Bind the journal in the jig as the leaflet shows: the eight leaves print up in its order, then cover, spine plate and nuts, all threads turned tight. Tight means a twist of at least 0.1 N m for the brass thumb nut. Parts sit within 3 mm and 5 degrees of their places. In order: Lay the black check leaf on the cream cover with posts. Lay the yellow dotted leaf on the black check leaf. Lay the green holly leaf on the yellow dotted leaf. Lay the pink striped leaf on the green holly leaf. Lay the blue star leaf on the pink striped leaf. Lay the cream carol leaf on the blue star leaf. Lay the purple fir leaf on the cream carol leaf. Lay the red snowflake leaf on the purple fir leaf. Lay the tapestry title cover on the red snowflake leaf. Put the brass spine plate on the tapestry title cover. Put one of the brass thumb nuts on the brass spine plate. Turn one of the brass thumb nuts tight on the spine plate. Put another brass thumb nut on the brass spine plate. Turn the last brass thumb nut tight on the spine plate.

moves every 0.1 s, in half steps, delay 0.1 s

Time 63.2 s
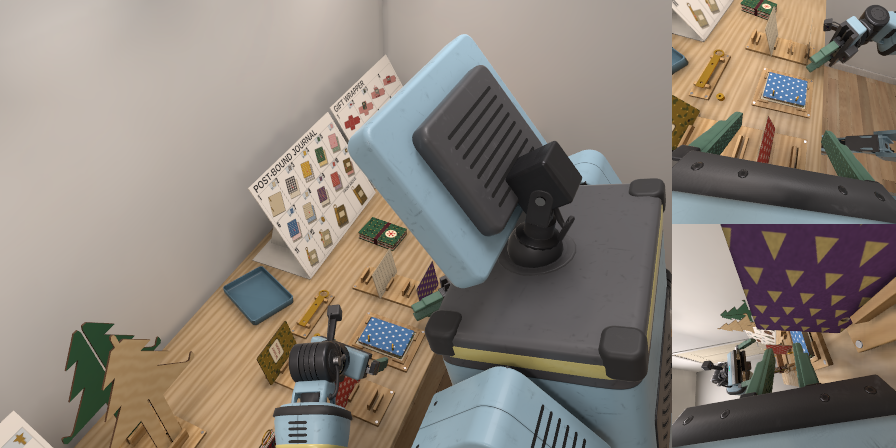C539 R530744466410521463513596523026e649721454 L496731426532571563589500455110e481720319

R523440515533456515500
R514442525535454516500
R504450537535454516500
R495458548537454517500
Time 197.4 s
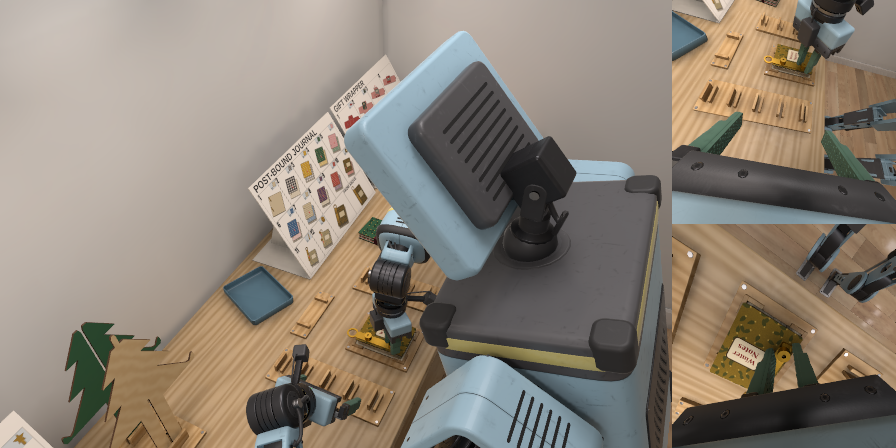C539 R513753446500600500549500413017e548673510 L482730403533571562588500453110e479710296

R500500500500550500500
R500500500500592500500
R500500500500602500500
R500500500500604500500
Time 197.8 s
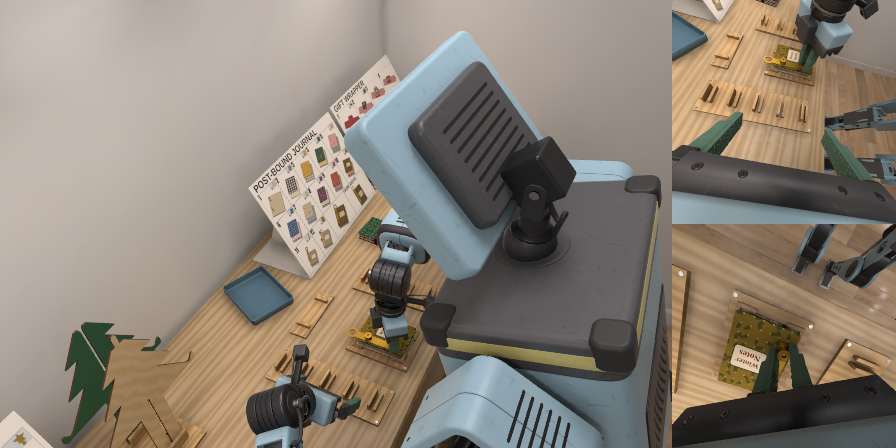C539 R513753446500600500496500400016e550677510 L482730403533571562588500453110e479710296

R500500500500602500500e510520501
R500500500500602500500
R500500500500602500500
R500500500501602498500
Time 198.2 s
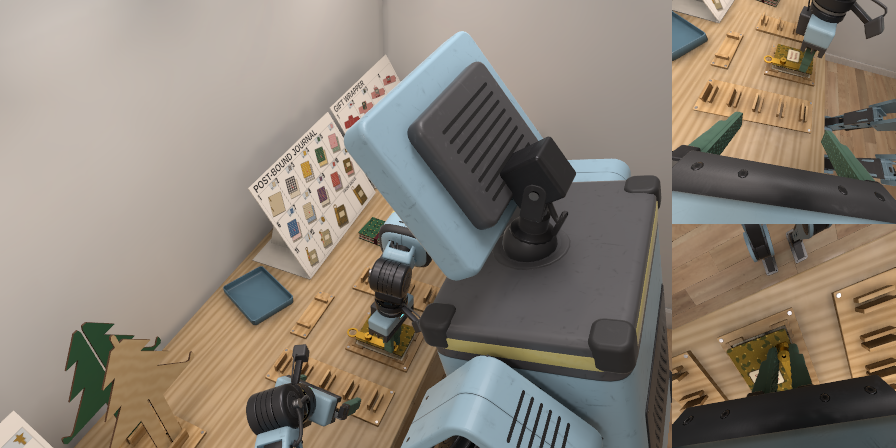C539 R513753446499600500427499432016e553682511 L482730403533571562588500453110e479710296

R500500500501604498500
R500500500502604499500
R500500500502602499500e509520496
R501500498500602500500
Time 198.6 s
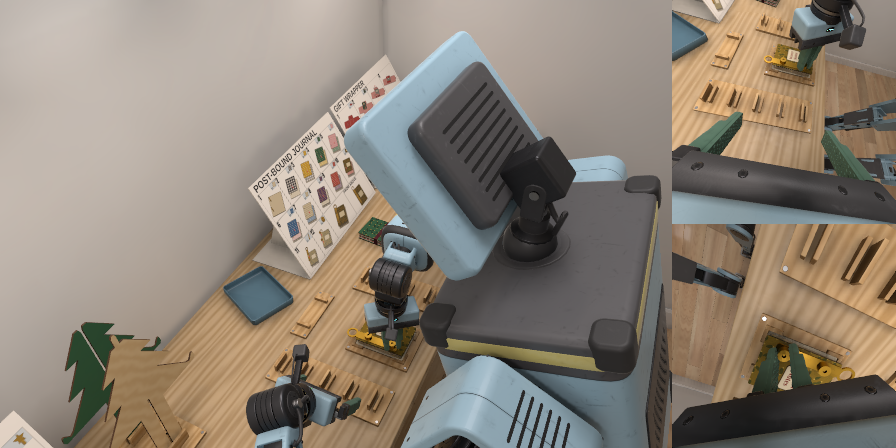C539 R513753446500600500400500503016e556688510 L482730403533571562588500453110e479710296

R500500500500604500500
R500500500501604498500
R500500500501602498500e508522494
R500500500501602498500
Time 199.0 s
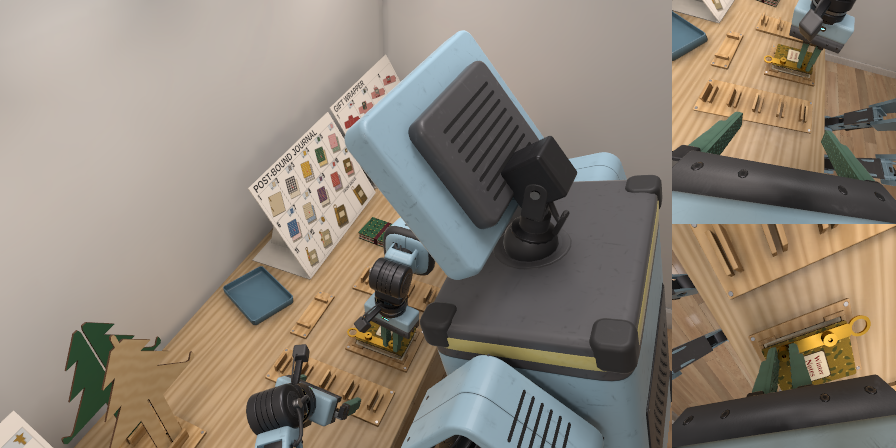C539 R513753446499600500431500573016e558693509 L482730403533571562588500453110e480710296

R500500500501602498500
R500500500501602498500
R500502500500602500500
R501502498500602500500e511524491
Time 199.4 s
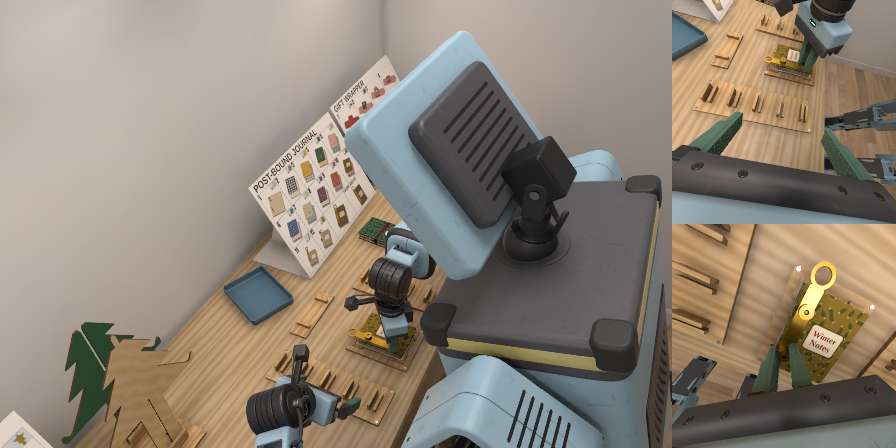C539 R513753446499600500502500600016e561700507 L482730403533571562588500453110e480710296

R501500498500604500500
R501500498500602500500
R501500498500602500500
R500500500498602499500e512526487
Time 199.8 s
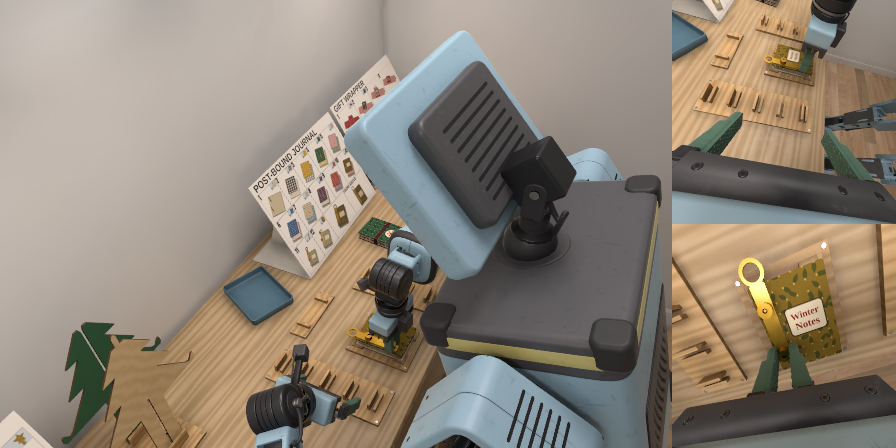C539 R513753446499600501572500570016e564706504 L482730403533571562588500453110e480710296

R498500499498604499500
R498500499500602500500
R499500498500602500500
R499500498500602500500e513530477
